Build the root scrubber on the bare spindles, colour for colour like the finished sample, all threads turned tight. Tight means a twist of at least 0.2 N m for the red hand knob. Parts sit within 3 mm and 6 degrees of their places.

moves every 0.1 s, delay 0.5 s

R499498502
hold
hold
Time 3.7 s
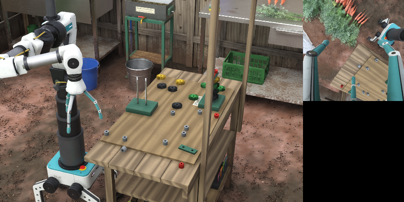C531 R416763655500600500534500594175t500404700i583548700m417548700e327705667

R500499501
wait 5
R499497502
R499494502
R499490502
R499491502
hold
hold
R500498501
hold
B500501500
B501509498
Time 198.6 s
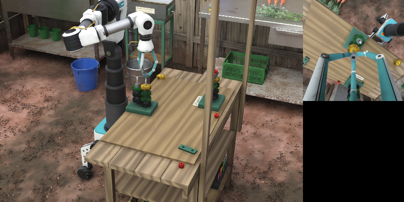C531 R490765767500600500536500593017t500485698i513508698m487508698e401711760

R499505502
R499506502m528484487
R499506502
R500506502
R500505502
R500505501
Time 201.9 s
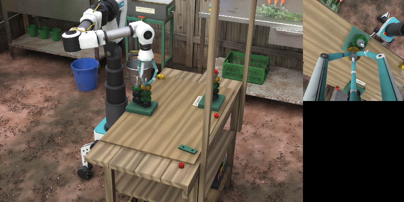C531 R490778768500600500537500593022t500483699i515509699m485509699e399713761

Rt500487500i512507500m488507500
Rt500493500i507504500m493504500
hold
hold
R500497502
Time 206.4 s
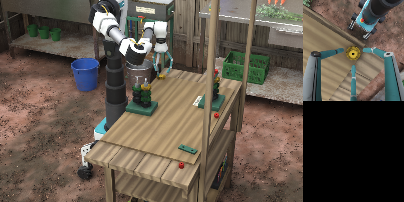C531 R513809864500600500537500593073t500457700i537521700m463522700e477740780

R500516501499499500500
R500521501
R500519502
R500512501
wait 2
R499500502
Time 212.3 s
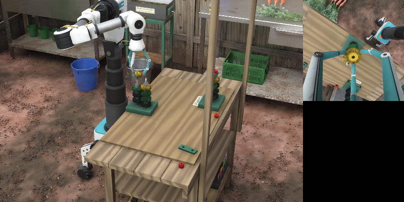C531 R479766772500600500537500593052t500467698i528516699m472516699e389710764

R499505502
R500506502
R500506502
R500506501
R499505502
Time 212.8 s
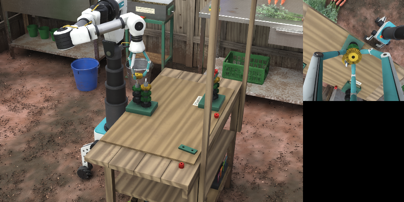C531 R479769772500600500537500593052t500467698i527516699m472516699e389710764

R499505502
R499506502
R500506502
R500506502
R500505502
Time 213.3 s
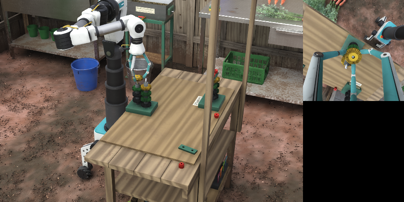C531 R479772773500600500537500593052t500467698i527516699m472516699e389710764

R500506502
R499506502
R499506502
R499504502
hold
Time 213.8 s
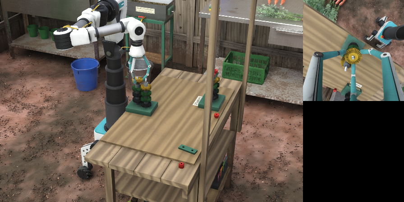C531 R479775772500600500537500593052t500467699i527516699m472516699e388710764

Rt500514497i481488494m521488494
R500499502
hold
Rm520489494
Rt500507499i490495498m510495498
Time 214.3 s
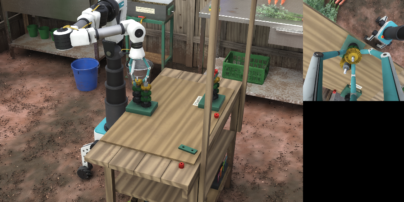C531 R479778772500600500537500593052t500467699i527516699m472516699e388711764

R500498502t500499500i500501500m499500500
R500492502i501501500m499500500
R500484502t500499500i501501500m499501500
R500472501t500499500i502501500m499501500
R499460502t500497500i503501500m497502500
R499457502t500494500i505503500m494503500
R499464502t500496500i505503500m495503500
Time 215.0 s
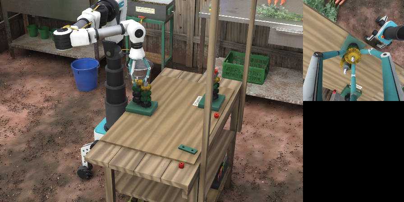C531 R479778773500600500537500593053t500466699i528516699m472516699e388711764

R499476501500500500500
hold
hold
R500498502t500500501
hold
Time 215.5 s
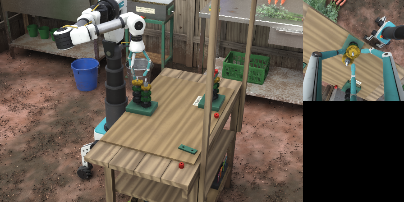C531 R479766773500600500537500593062t500461699i532518699m468518699e389710764

hold
B500498500
B500493500
B501487500
B502479500
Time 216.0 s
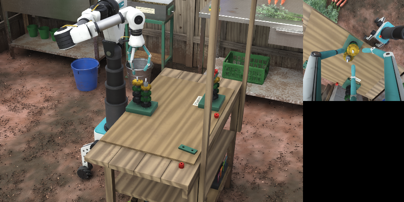C531 R479760773500600500537500593068t500459699i535520699m465520699e391709763

B502472500
B503466500
B503461501
B504456501
B504451500
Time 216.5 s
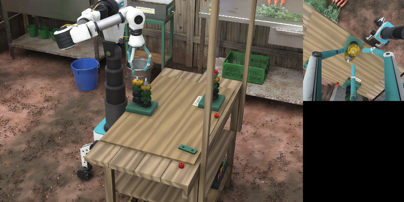C531 R478760771500600500537500593068t500459700i535520699m465520699e390709761

B504446500
B504443500
B505440501
B505437501
B505435500
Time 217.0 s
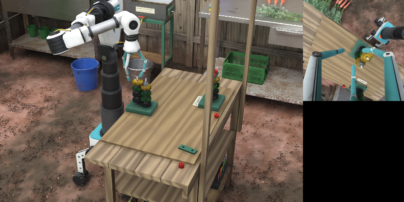C531 R472760752500600500537500593068t500459700i535520699m465520699e383709743

B505435500
B506435501
B505435501
B505437500
B505439500
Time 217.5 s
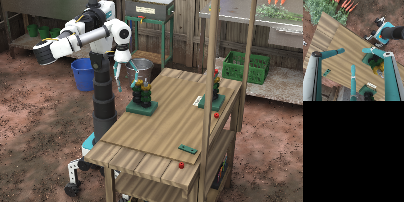C531 R462760723500600500536500593068t500459700i535520699m465520699e373709714

B505441500
B504444501
B504449501
B504454500
B503459500
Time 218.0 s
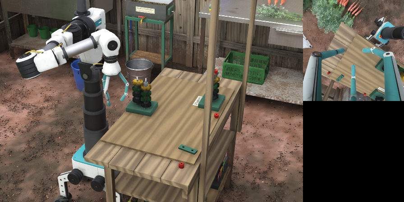C531 R451760690500600500536500593068t500459700i535520699m465520699e362709681

B503464500
B502470500
B502477500
B501484500
B501490500
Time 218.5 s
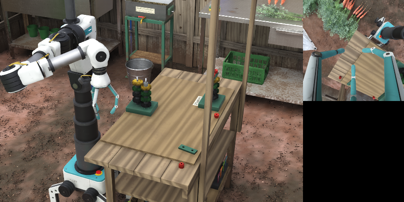C531 R441760663500600500536500593068t500459700i535520699m465520699e353709653

hold
hold
hold
hold
hold
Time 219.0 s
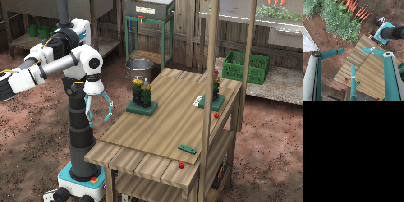C531 R436760649500600500536500593068t500459700i535520699m465520699e349709639

hold
hold
hold
hold
hold
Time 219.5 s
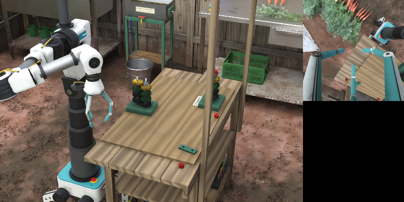C531 R436760649500600500536500593068t500459700i535520699m465520699e349709638

R506507503
R514516505t500507499i493496499m508496499
R527523509500501500500t500503500i498500501m502499501
R539526512500502500500t500506499i492496499m508496499
R549527515500503500500t500498501i502501501m498502501
R555527517500504500500t500498500
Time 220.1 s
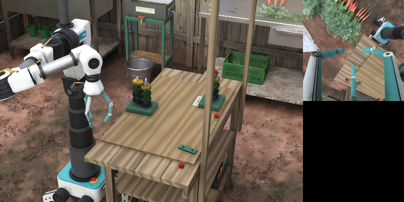C531 R436760648500600500536500593068t500459700i535520699m465520699e348709638

R558526518499504499500
R559525518499504499500
R560524518499504499500e557514501
R561524518500504499500e558514505
R561523518500504499500
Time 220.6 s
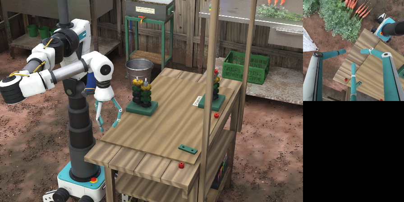C531 R446769650500600500538500593056t500465699i529517699m471517699e361713635

R560523518500504499500
R560523518499504499500
R560524518499503499500
R560523518499503499500
R560523518500504499500
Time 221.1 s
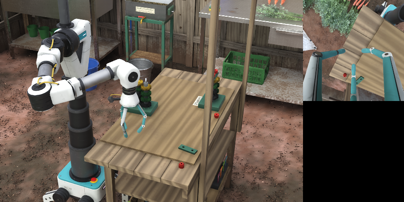C531 R475782658499600500544500590063t500462699i533519700m468519700e388720634

R560524517500504499500
R560524517500504499500e553509533
R558524517499504499500
R555523516
R547521515499503498500
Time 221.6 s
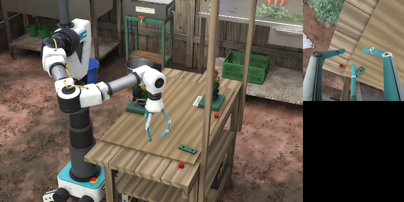C531 R503793665499600500549500587063t500462699i533519700m468519700e415727641

R539518512
R527513509
R518508506
R509504503
hold
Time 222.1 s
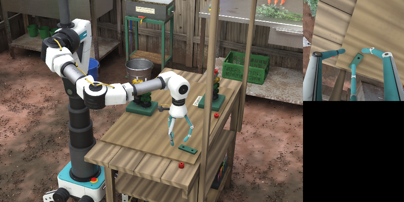C531 R527803671499600501553500585063t500462699i533519700m468519700e439731656

R500499501
hold
hold
R500507502500501500500
R500516502
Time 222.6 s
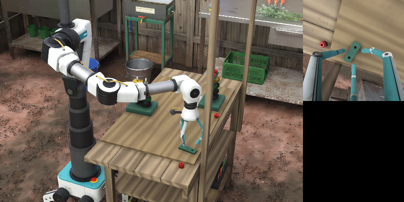C531 R542810675500600500555500583063t500462699i533519700m468519700e450733667

R500521503
R500519502
R500511502
hold
Rm499500500
R499501501i500501500
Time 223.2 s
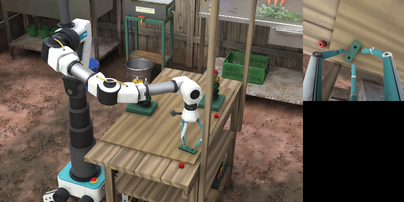C531 R542813675500600500556500583063t500462699i533519700m468519700e450735668

hold
Rt500502500i497499500m502498500
Rt500508500i492496500m507496500
Rt500502500i499500500m501499500
Rt500504499i492497499m507496499
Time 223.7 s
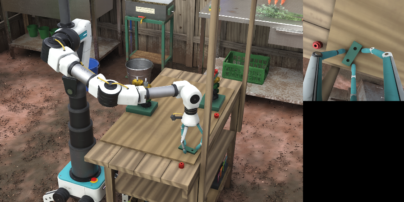C531 R543818675500600500556500583063t500462699i533518699m468519699e450737669

Rt500506499i489495498m510494498
hold
Rt500506499i492495499m508495499
Rt500507499i495497499m505497499
R498498503500501500500t500507499i496497499m504497499
R496490507i497497499m503496499
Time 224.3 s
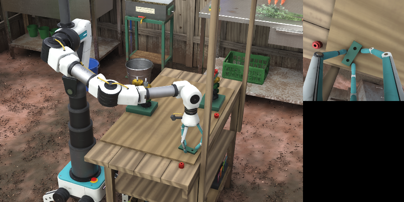C531 R543818675500600500556500583053t500467699i529517699m472516699e450737669

R492480513500500500500t500508499i498495500
R486468524500499500500t500507499m503495499e492488487
R479460535500497500500e491485484
R474457542500497500500
R472457547500496501500
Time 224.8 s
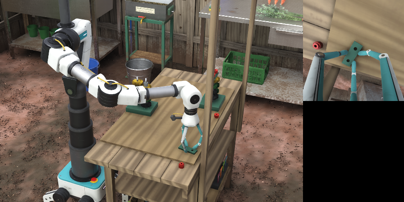C531 R542818675500600500556500583038t500471699i520513698m481513698e450737669

R471459548500497501500m502494500
R471460549500497501500
R469462550500496501500
R470462551501496501500
R469463552501496501500e506483502
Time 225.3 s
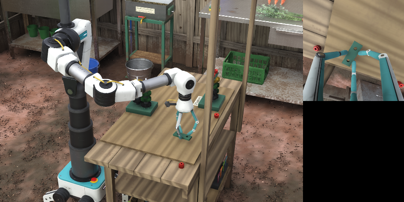C531 R536806686501600500554500584037t500472699i520513699m481513698e446733663

R470465553501497501500e507473502
R468466553500497501500e509470504
R468468553500496500500e509467505
R467470553500496500500i499495499m501494499e510467508
R468471554500496501500e512471512
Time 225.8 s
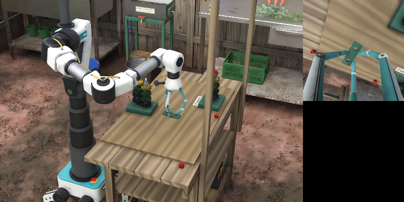C531 R522787709500600500549500587037t500472699i520513699m481512699e445728661

R467473555500497501500
R467475556501497501500
R466479557501497501500
R466482557501496501500
R466491557500496500500e517474528
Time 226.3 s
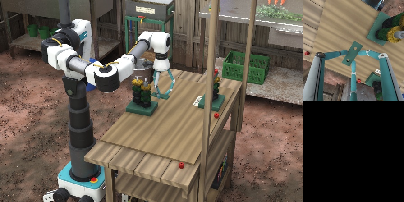C531 R510774730501600499545500589037t500471699i520512699m481512699e449715663

R468499554500497500500i500494499e516476529
R474506542500498500500e512484523
R481511530
R491508515
hold
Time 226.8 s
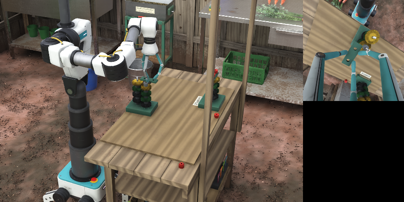C531 R494763757500600500540500592037t500471699i520512698m480512699e458707673

R499500502
hold
hold
hold
hold
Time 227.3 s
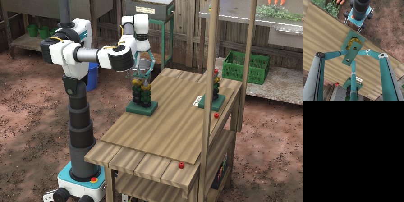C531 R486766772500600500537500593037t500471699i520512698m480512699e464701684

R499500501
hold
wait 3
R500500501
R501502501
R501504501
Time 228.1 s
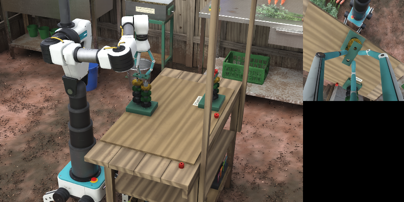C531 R486767772500600500537500593037t500471699i520512698m480512699e464702683

R500505502
R499506502
R499506502
R499507501
R500506501
R500506501
R500506502
R499506502
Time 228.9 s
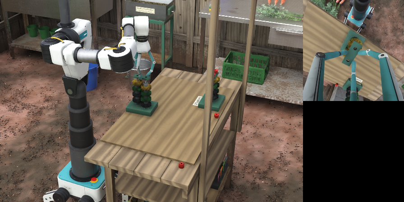C531 R486769772500600500537500593037t500471699i520512698m480512699e464703683

R499506502
R499506501
hold
R499502501
hold
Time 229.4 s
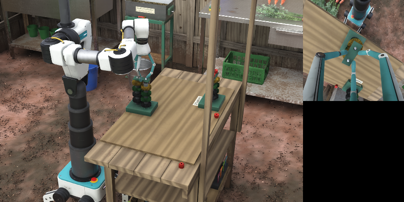C531 R486772772500600500537500593037t500471699i520512698m480512699e464705683

hold
hold
Rt500505499i500497500m500497499
Rt500501500i500499500m500499500
R500498502t500499500i501500500m499500500
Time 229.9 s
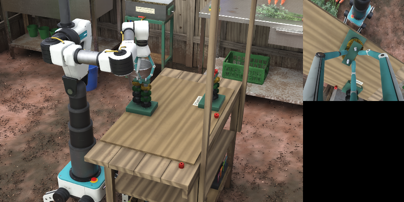C531 R486774772500600500537500593037t500471699i520512698m481512699e464706683

Rt500499500i502501500m498501500
Rt500498500m498501500
Rt500498500i503501500m497501500
Rt500493500i508504500m491505500
Rt500492500i510506501m489506501
Rt500495500i508505501
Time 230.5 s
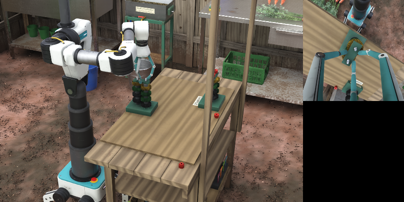C531 R486774772500600500537500593039t500470699i521512699m480512699e464706683

Rt500499500m495502500
Ri502501500m498501500
hold
R499497501
R499491501
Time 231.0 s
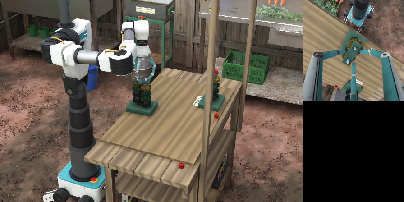C531 R486774772500600500537500593053t500464699i527515699m473516699e464706683

R499482501
R500471501
R501465499
R503466494
R506473484
R512484469500498501500
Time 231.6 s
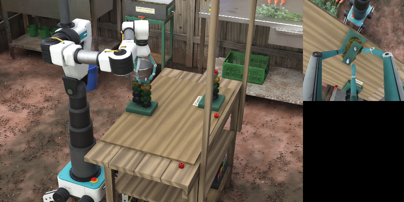C531 R486773772500600500537500593065t500461699i533519700m467519700e464706683

R517495455500496501500
R520504445500495500500
R521509441500495500500
R522513440499495500500
R523516441499494500500
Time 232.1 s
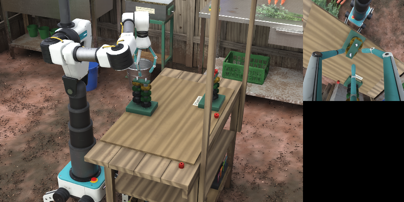C531 R487760769500600500537500593065t500461699i534519700m467519700e462699682

R522518441499494500500
R522519442499494499500e473513472
R522520441499495499500
R522521442499495499500
R522522442499494500500
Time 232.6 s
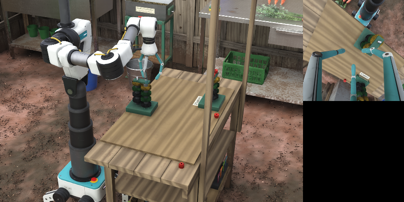C531 R496762746499600501531499595065t500461699i534519700m467519700e452703666

R522523443499494500500
R522523443500494499500
R521525444500495499500
R520526443499495499500
R521527444499494500500e491510495
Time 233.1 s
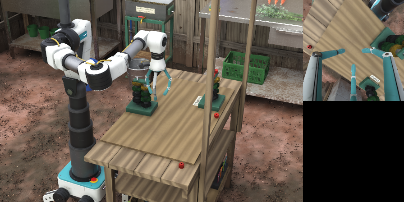C531 R505771719500600500522500597065t500461699i534519700m467519700e441710655

R521527444499494499500e495508497
R521528445499494499500
R520530446499495499500
R520530447499495499500
R519531449499495499500
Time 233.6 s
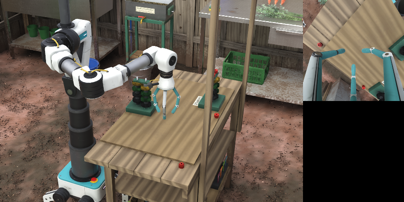C531 R514781695499600501515499599065t500461699i534519700m467519700e434716650

R518530453499495499500
R515526460499496500500
R511522469
R508515479499499499500
R504509487
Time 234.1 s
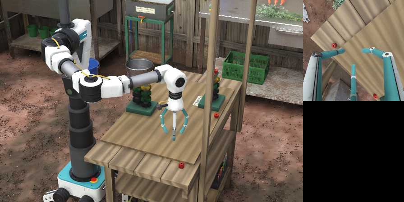C531 R524795667499600501505499600065t500461699i534519700m467519700e434721650

R502504495
hold
hold
R499498501
hold
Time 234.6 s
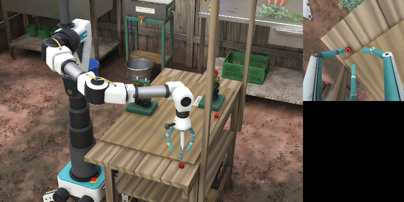C531 R530807650499600500500500600065t500461699i534519700m467519700e439725655

hold
hold
R499498502
hold
R499498502
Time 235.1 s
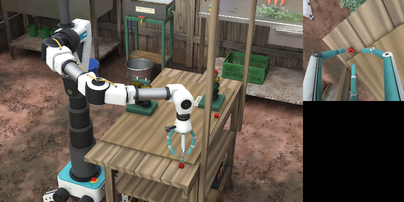C531 R531808648500600500500500600065t500461699i534519700m467519700e439726655

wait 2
R499499509
R498502516
R497510518e501503501
R498517514
R499519508
R499516505
R499510502
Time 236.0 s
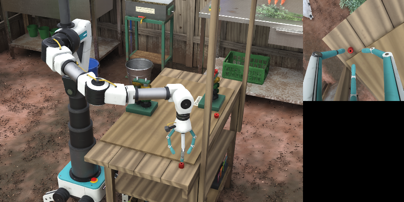C531 R531808648500600500500500600065t500461699i534519700m467519700e439726655

R498505501
hold
R499501501
hold
hold
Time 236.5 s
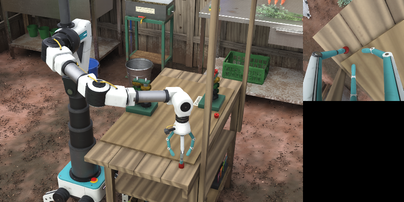C531 R531815653500600500500500600065t500461699i534519700m467519700e439728655

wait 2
Rt500499501
R498500500
R498500498
R497500496t500498500
R497500495
R496500495
R496501495
R497501496
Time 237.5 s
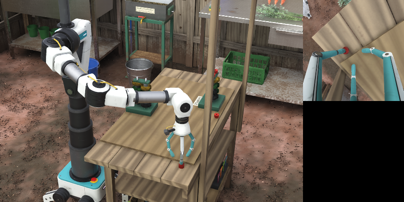C531 R531816653500600499500501600064t500462699i534519700m467519700e439729656

R497501496
R497500496
R497501496
R497501495t500501500
R497501494
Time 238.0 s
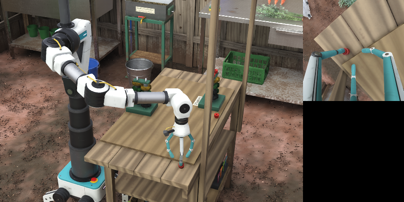C531 R530816651500600499500501600066t500460699i534519700m467519700e438729655

R497500493t500502500
R496500492500499500500
R496498492
R497494495
R498490497500500500500
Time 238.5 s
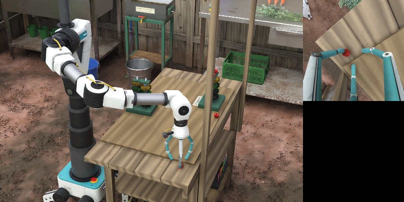C531 R529817649500600500500500600066t500459700i534519700m467519700e437729654

R501488494
R504488489
R505490488
R504493491
R501496495
